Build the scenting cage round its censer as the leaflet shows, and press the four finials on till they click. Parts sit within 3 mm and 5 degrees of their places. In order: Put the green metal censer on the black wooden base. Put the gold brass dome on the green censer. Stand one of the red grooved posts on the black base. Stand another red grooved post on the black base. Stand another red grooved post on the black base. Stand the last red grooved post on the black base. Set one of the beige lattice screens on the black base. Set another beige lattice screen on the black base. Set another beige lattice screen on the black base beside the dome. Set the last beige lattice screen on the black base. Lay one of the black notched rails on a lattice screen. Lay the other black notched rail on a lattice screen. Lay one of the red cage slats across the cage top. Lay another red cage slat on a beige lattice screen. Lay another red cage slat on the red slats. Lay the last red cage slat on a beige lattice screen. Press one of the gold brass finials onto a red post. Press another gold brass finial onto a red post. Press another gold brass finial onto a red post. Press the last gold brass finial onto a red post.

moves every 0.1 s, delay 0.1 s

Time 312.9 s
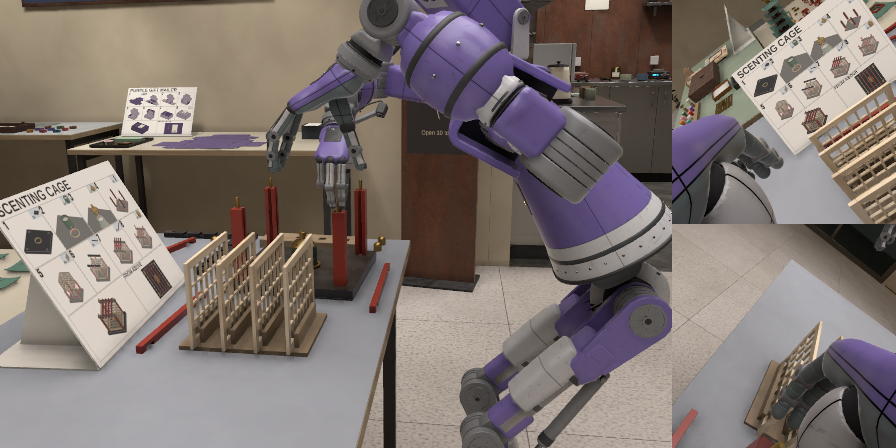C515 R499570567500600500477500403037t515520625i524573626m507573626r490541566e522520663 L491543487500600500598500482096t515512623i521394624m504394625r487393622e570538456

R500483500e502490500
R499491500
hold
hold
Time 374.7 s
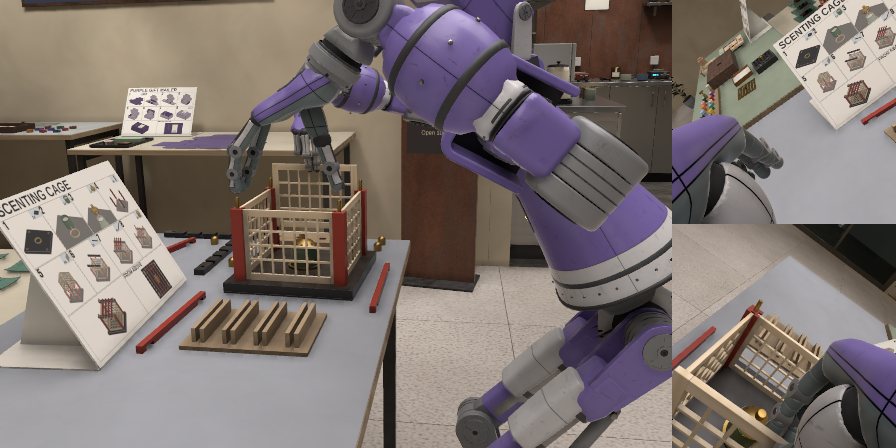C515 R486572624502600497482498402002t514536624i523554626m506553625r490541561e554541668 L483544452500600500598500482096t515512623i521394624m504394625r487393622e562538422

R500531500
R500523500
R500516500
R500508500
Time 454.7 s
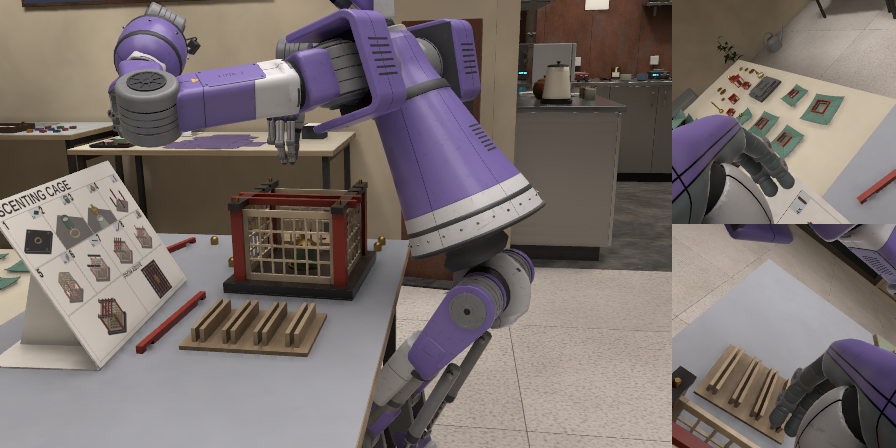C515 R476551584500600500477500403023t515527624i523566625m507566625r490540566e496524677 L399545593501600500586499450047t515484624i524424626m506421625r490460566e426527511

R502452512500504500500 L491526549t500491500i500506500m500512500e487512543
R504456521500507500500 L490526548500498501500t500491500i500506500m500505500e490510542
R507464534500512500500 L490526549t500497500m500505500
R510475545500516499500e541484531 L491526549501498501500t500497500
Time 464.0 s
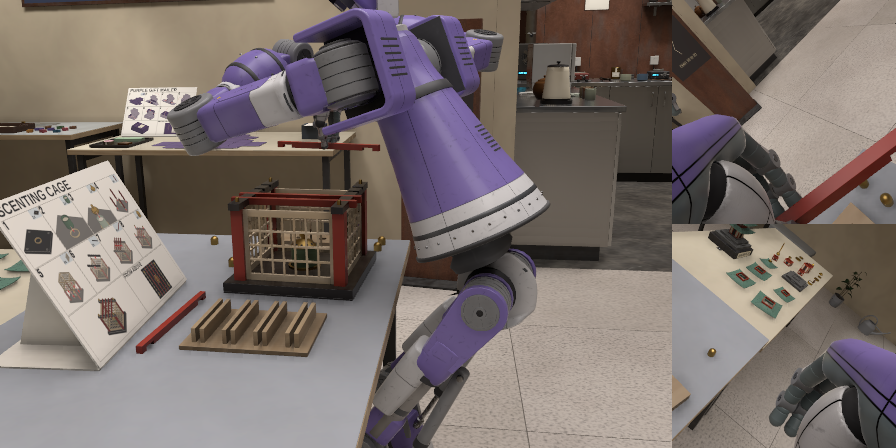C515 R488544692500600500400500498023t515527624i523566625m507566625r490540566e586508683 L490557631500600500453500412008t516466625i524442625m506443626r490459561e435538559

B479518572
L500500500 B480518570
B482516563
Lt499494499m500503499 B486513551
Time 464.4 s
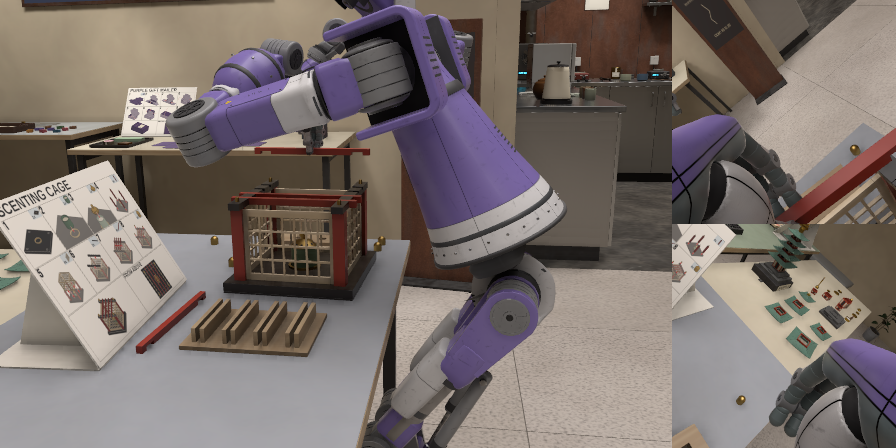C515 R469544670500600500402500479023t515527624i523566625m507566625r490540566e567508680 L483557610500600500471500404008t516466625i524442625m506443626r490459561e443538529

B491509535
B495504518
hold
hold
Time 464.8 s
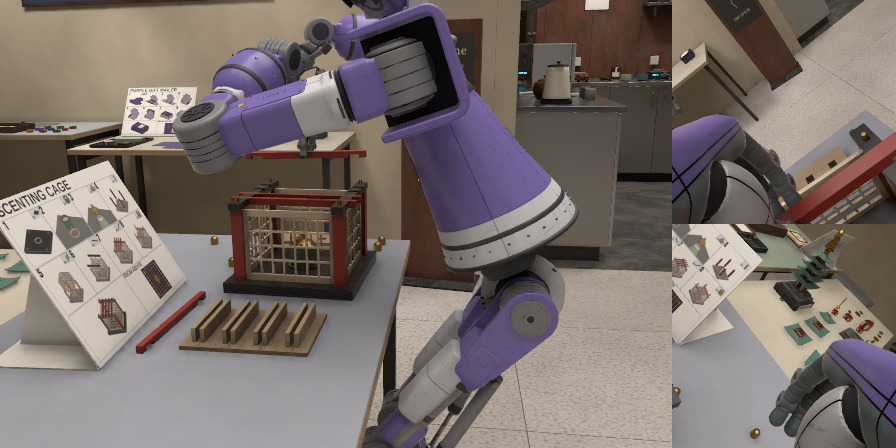C515 R466544664500600500403500474023t515527624i523566625m507566625r490540566e561508678 L482557606500600500475500403008t515466625i524442625m506442626r490459561e447538520

hold
hold
hold
hold
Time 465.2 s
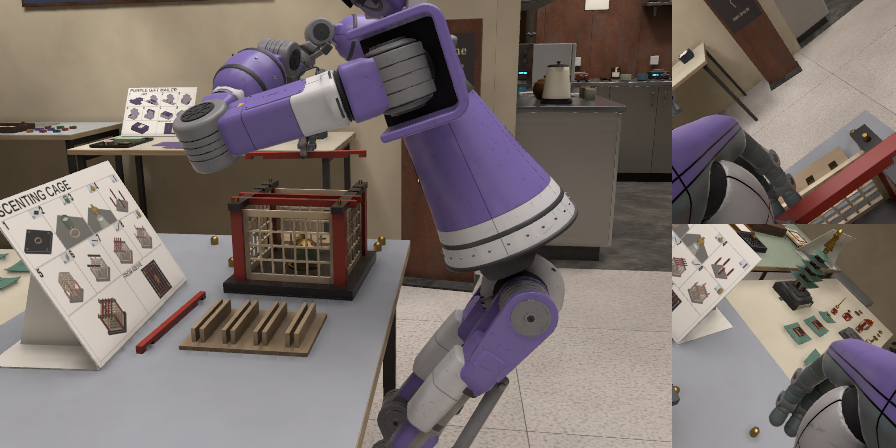C515 R466544664500600500403500475023t515527624i523566625m507566625r490540566e561508678 L482557606500600500475500403008t515466625i524442625m506442626r490459561e447538520

hold
L500509500
L499518499
L499529498
L499534499
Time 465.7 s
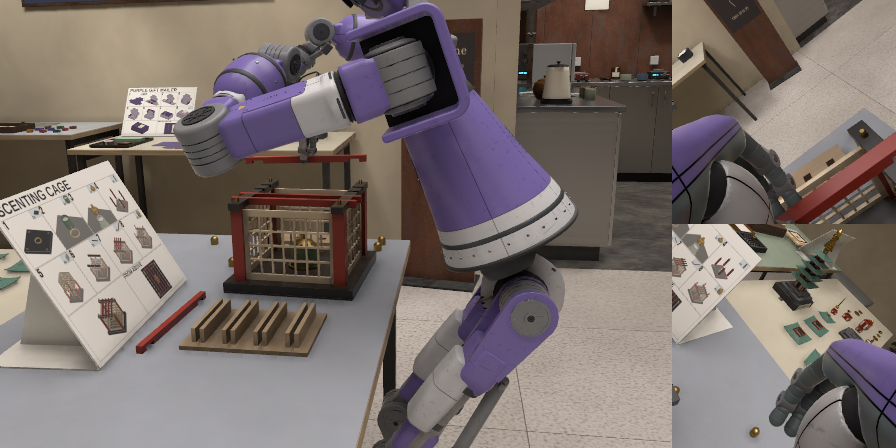C515 R466544665500600500403500475023t515527624i523566625m507566625r490540566e561508678 L482561606500600500475500403008t515466625i524442625m506442626r490459561e448542518

L499532499
L499523499
L500513499
hold
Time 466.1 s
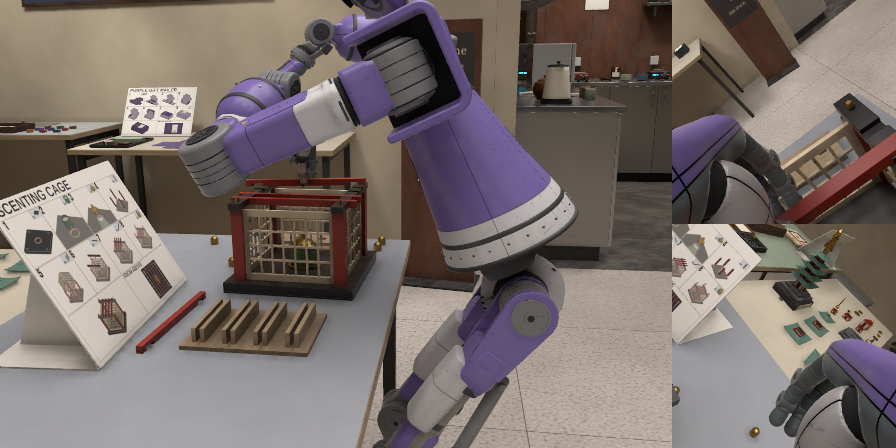C515 R466544664500600500403500475023t515527624i523566625m507566625r490540566e561508678 L481574605500600500475500403008t515466625i524442625m506442626r490459561e450548515

hold
hold
L500501501499500501500
L500502501498501501500
L500503501
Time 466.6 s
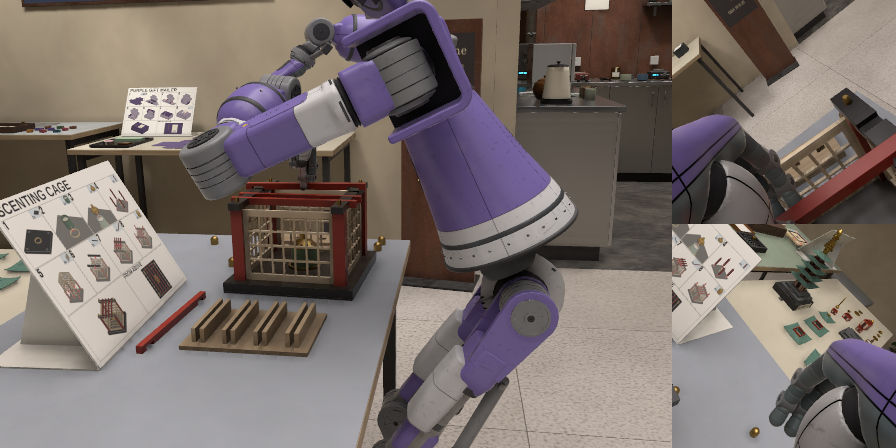C515 R466544664500600500403500475023t515527624i523566625m507566625r490540566e561508678 L481574605499600499475499403008t515466625i524442625m506442626r490459561e450547516

L500503500499501501500
hold
hold
hold
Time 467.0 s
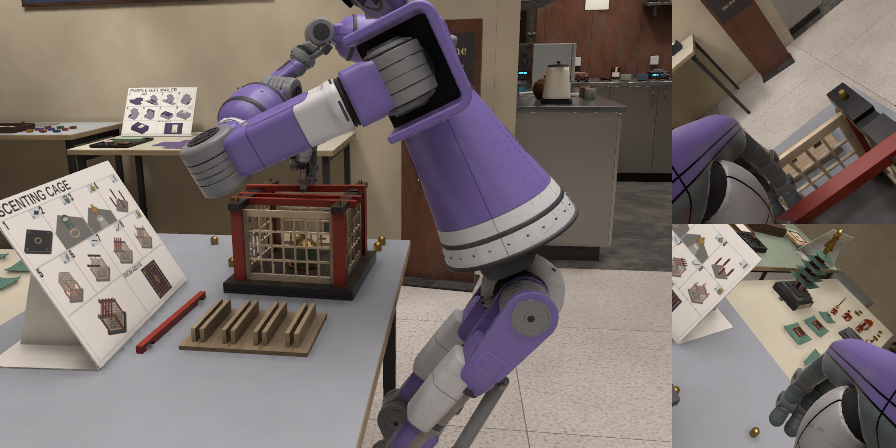C515 R466544665500600500403500474023t515527624i523566625m507566625r490540566e561508678 L481575605498600498474497404008t515466625i524442625m506442626r490459561e450547516

L499499500500501500500
L499500500501501501500
L499502500501501501500
L500506499
L500507500
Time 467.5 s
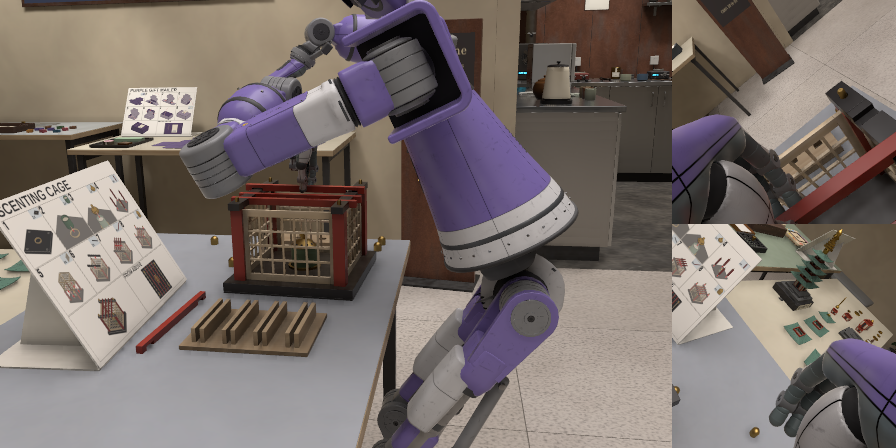C515 R466544665500600500403500474023t515527624i523566625m507566625r490540566e561508678 L481576605497600499473498404008t515466625i524442625m506442626r490459561e451548516

L500506500
L500504500
hold
hold
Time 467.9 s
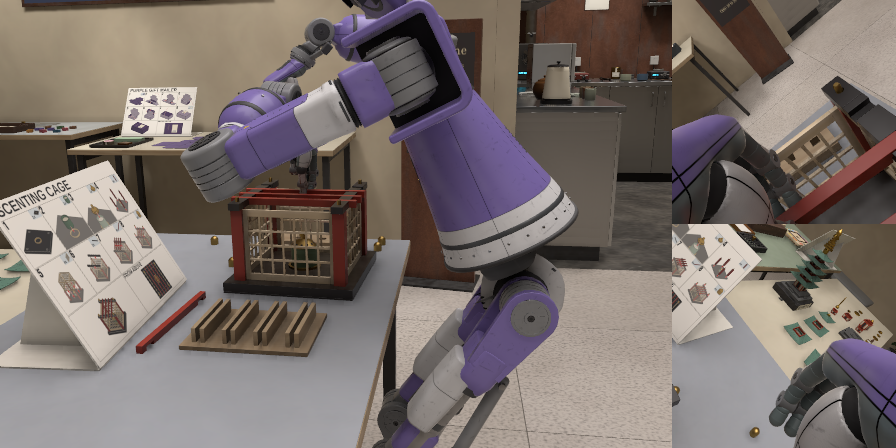C515 R466544665500600500403500475023t515527624i523566625m507566625r490540566e561508678 L481577605497600499473498404008t515466625i524442625m506442626r490459561e451549515

hold
Lt500497499i500501500m500502499
Lt500501500i500501500m500501500
Li500499500m500499500
Lt500501500i500498500m500498500
Lt500502500i500497500m500497500
Lt500503500i500497500m500497500
Lt500507500i500493500m500493500r500501502
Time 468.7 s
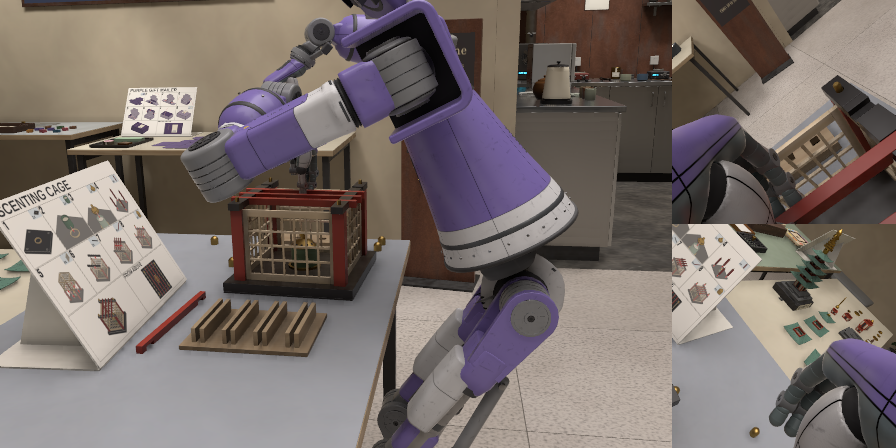C515 R466544665500600500403500475023t515527624i523566625m507566625r490540566e561508678 L481577605497600499473498404013t515468625i524439626m506440626r490459561e451549515

Lt500505499i500495499m500494499r500501503
Lt500502499i500497500r500501504
hold
hold
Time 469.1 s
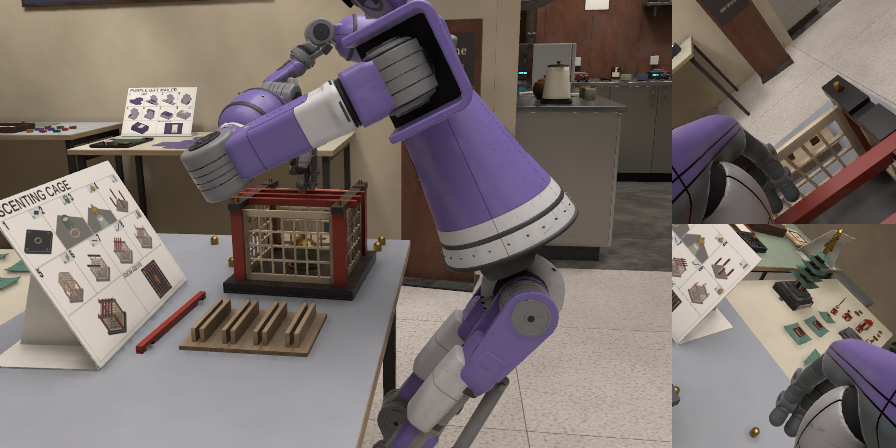C515 R466544665500600500403500475023t515527624i523566625m507566625r490540566e561508678 L481577605497600499473498404024t515473624i524434626m506433625r490460565e451549515

Lr500500501
L500494500
L500485500
L499475499500499499500
L497469497501498498500
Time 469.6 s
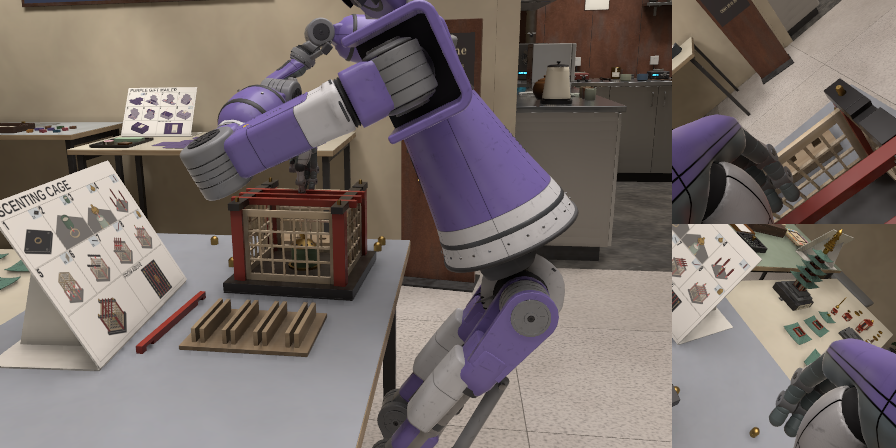C515 R466544665500600500403500475023t515527624i523566625m507566625r490540566e561508678 L481572605498600499473498404024t515473624i524434626m506433625r490460566e450546516

L493466492501495499500
L489469486501491499500
L484475480500487499500
L480483475500483499500
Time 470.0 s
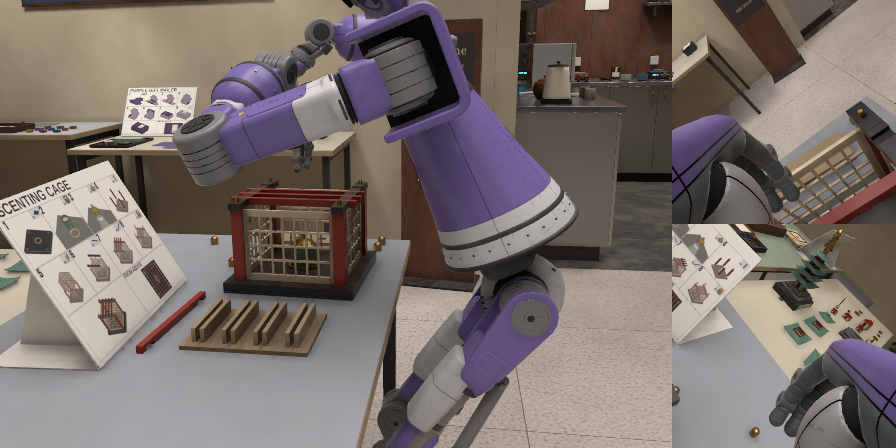C515 R466544665500600500403500474023t515527624i523566625m507566625r490540566e561508678 L478561601499600500482500402024t515473624i524434626m506433625r490460566e447540512

L477490472500481500500
L476496472500481500500
L476499472500481500500
L476500472499481500500
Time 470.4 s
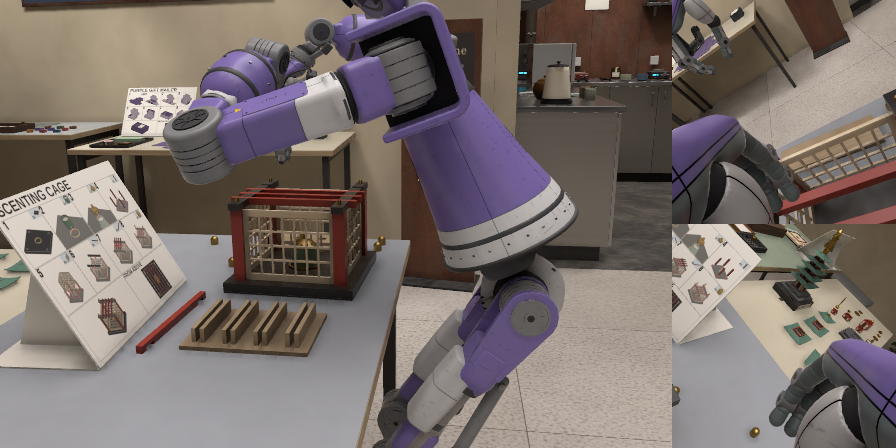C515 R466544664500600500403500474023t515527624i523566625m507566625r490540566e561508678 L467557589500600500512501401024t515473624i524434626m506433625r490460566e447539499

L476500471499480500500
L476500471500480500500e506495469
L476500470500480500500
L476500471500480500500
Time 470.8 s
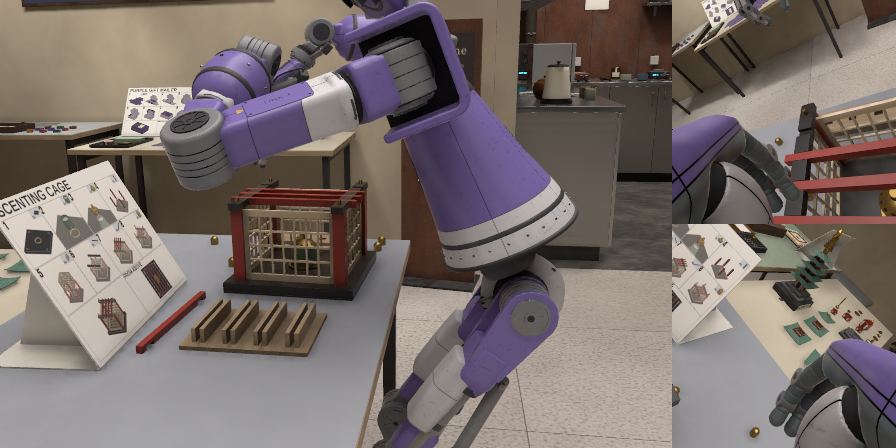C515 R466544665500600500403500474023t515527624i523566625m507566625r490540566e561508678 L458557579500600500536500407024t515473624i524434626m506433625r490460566e450538487

L476500472499481500500
L476500472499481500500
L476500471500481500500
L476500471500480500500
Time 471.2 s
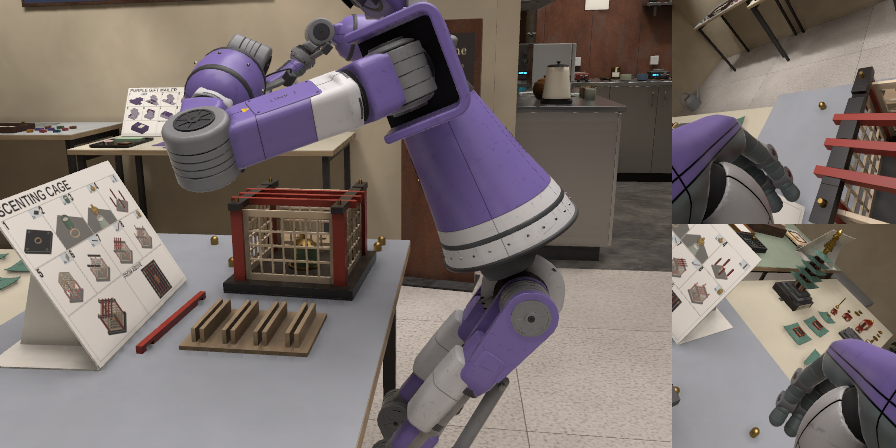C515 R466544665500600500403500475023t515527624i523566625m507566625r490540566e561508678 L446557566500600500563500422024t515473624i524434626m506433625r490460566e453537477

L476501471500480500500
L476500472499481501500
L476502472499481500500
L476505471500480500500
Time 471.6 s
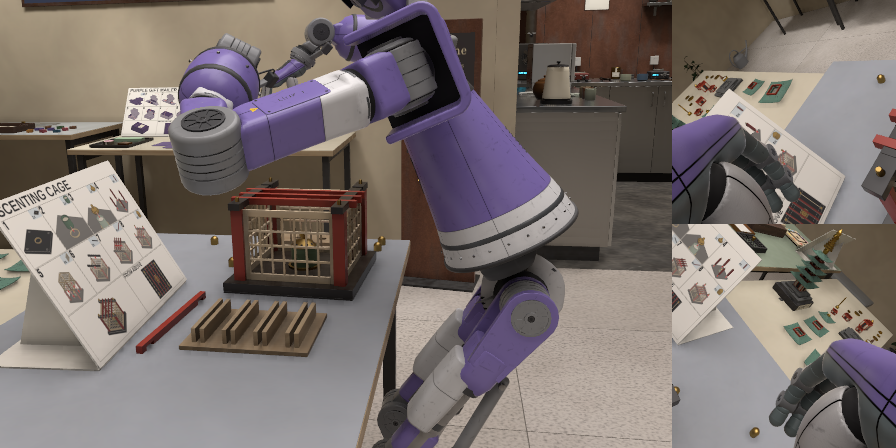C515 R466544665500600500403500475023t515527624i523566625m507566625r490540566e561508678 L437557556500600500579500439024t515473624i524434626m506433625r490460566e457536469

L476510471500480500500
L476516471499481501500
L478526474499482500500e513506486
L481539476500484500500e516511486
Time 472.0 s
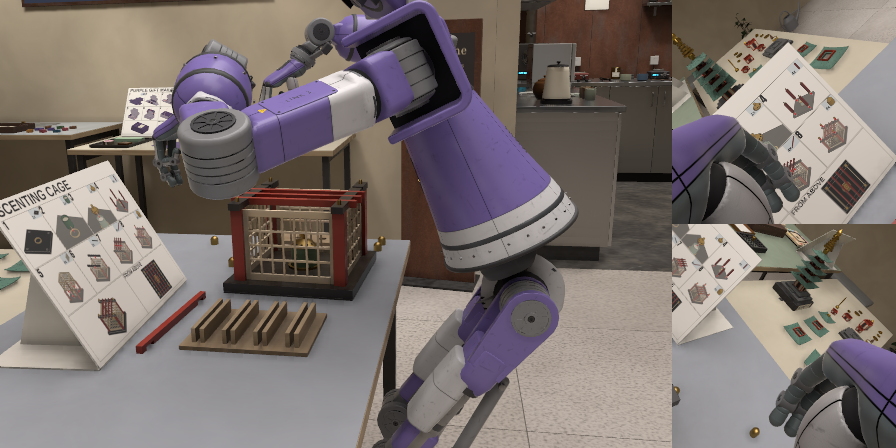C515 R466544664500600500403500475023t515527624i523566625m507566625r490540566e561508678 L427562544500600500593500463024t515473624i524434626m506433625r490460566e462537463

L486548483500488500500e515516490
L492553490500493501500
L496554496
L500557499
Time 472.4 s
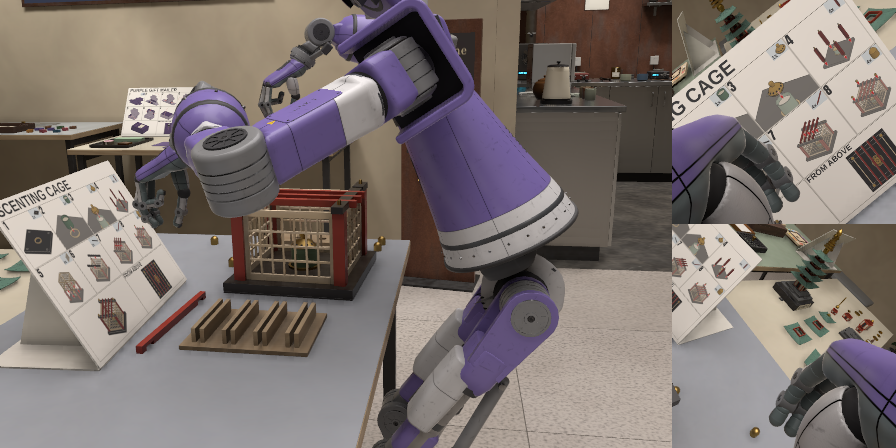C515 R466544664500600500403500474023t515527624i523566625m507566625r490540566e561508678 L422581538500600500598500478024t515473624i524434626m506433625r490460566e468545460

L501557500
L500554501e510519503
L500547500e507515504
L500533500
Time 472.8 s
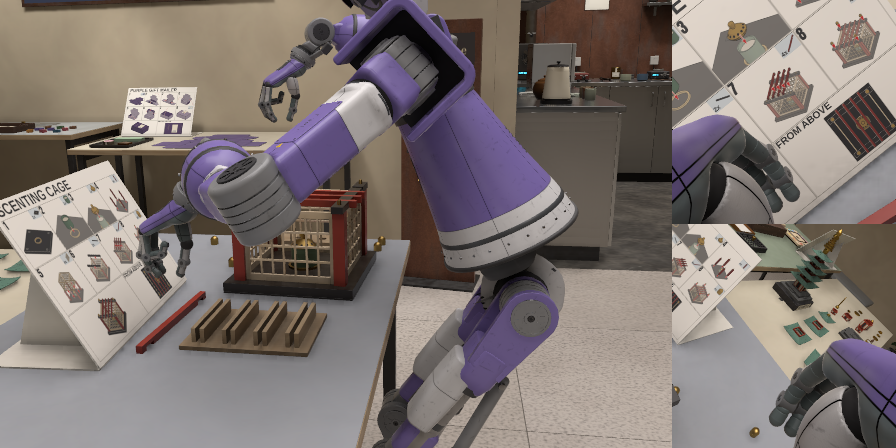C515 R466544664500600500403500475023t515527624i523566625m507566625r490540566e561508678 L422604538500600500597500478024t515473624i524434626m506433625r490460566e472553461

L501521500500500500500
L500509500
hold
hold
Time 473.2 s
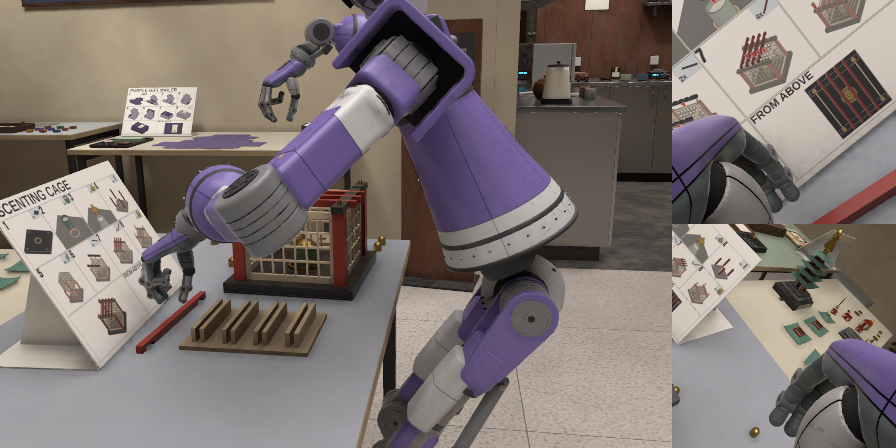C515 R466544665500600500403500475023t515527624i523566625m507566625r490540566e561508678 L422612538500600500597500478024t515473624i524434626m506433625r490460566e473555462

hold
L500509501
L500518501
L501523500
